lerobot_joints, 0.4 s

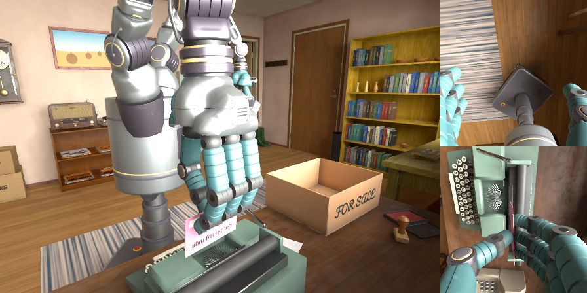R joints 22 29 -40 103 13 37 -24, 415 -728 275, 1 0 -100, 75 -66 1, 0, tips 0 -16 231, 37 10 234, 0 10 235, -37 11 234. L joints -4 13 -35 132 -20 29 112, 423 427 332, 0 0 -100, 58 -82 0, 202, tips 0 120 232, 37 -117 234, 0 -117 234, -37 -117 234. Torso joints 238. Camera 480 -1143 495, -11 96 -24, 99 11 -2
{"right_j1.pos": 22.3, "right_j2.pos": 29.2, "right_j3.pos": -40.1, "right_j4.pos": 103.0, "right_j5.pos": 13.4, "right_j6.pos": 36.7, "right_j7.pos": -24.1, "right_grip.pos": 0, "right_thumb_x.pos": 0.0, "right_thumb_y.pos": -15.8, "right_thumb_z.pos": 231.1, "right_index_x.pos": 36.8, "right_index_y.pos": 9.8, "right_index_z.pos": 234.2, "right_middle_x.pos": 0.0, "right_middle_y.pos": 10.3, "right_middle_z.pos": 234.8, "right_ring_x.pos": -36.8, "right_ring_y.pos": 11.4, "right_ring_z.pos": 234.1, "left_j1.pos": -3.6, "left_j2.pos": 12.6, "left_j3.pos": -34.9, "left_j4.pos": 132.0, "left_j5.pos": -20.0, "left_j6.pos": 28.6, "left_j7.pos": 112.1, "left_grip.pos": 100, "left_thumb_x.pos": 0.0, "left_thumb_y.pos": 119.5, "left_thumb_z.pos": 231.8, "left_index_x.pos": 36.8, "left_index_y.pos": -116.9, "left_index_z.pos": 234.5, "left_middle_x.pos": 0.0, "left_middle_y.pos": -116.9, "left_middle_z.pos": 234.5, "left_ring_x.pos": -36.8, "left_ring_y.pos": -116.9, "left_ring_z.pos": 234.5, "t1.pos": 238.2}

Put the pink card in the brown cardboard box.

{"right_j1.pos": 20.6, "right_j2.pos": 28.1, "right_j3.pos": -40.4, "right_j4.pos": 104.3, "right_j5.pos": 12.3, "right_j6.pos": 36.1, "right_j7.pos": -23.8, "right_grip.pos": 0, "right_thumb_x.pos": 0.0, "right_thumb_y.pos": -9.1, "right_thumb_z.pos": 228.1, "right_index_x.pos": 36.9, "right_index_y.pos": 6.3, "right_index_z.pos": 232.5, "right_middle_x.pos": 0.0, "right_middle_y.pos": 6.1, "right_middle_z.pos": 232.5, "right_ring_x.pos": -36.9, "right_ring_y.pos": 8.1, "right_ring_z.pos": 232.9, "left_j1.pos": -3.5, "left_j2.pos": 12.6, "left_j3.pos": -34.9, "left_j4.pos": 131.9, "left_j5.pos": -19.9, "left_j6.pos": 28.6, "left_j7.pos": 111.9, "left_grip.pos": 100, "left_thumb_x.pos": 0.0, "left_thumb_y.pos": 119.6, "left_thumb_z.pos": 231.8, "left_index_x.pos": 36.8, "left_index_y.pos": -116.9, "left_index_z.pos": 234.5, "left_middle_x.pos": 0.0, "left_middle_y.pos": -116.9, "left_middle_z.pos": 234.5, "left_ring_x.pos": -36.8, "left_ring_y.pos": -116.9, "left_ring_z.pos": 234.5, "t1.pos": 238.3}
